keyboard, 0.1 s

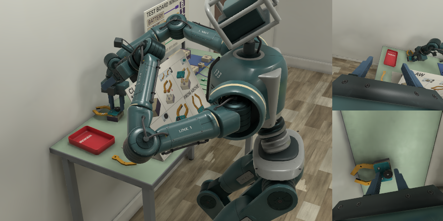R -238 942 1654, 0 100 0, 94 0 -34, 36. L -191 650 1316, -65 65 39, 51 0 86, 80. Base. Camera 999, -2 50 86, 100 3 0

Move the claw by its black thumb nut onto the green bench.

R> f1
